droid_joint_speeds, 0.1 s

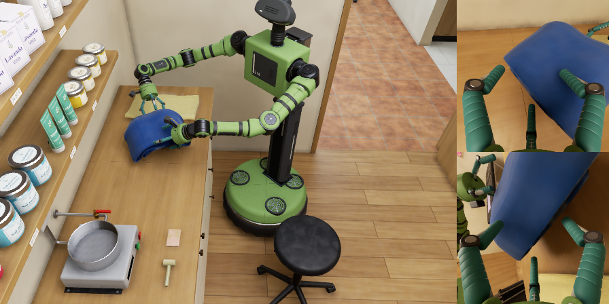R joints 53 49 -37 65 -67 77 -40, 596 -259 1017, 29 80 -53, 73 -54 -42, 101. L joints 72 10 -63 53 -88 46 -2, 689 -77 1033, 39 -75 -53, -59 -65 48, 99. Torso joints 760. Camera 1310 991 2153, -49 -51 -71, -73 69 1

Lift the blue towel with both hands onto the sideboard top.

[0.00, -0.13, -0.03, -0.26, -0.03, 0.00, -0.19, 0.04, -0.06, -0.15, 0.07, -0.34, 0.11, -0.02, -0.34, 0.06, 0.000]
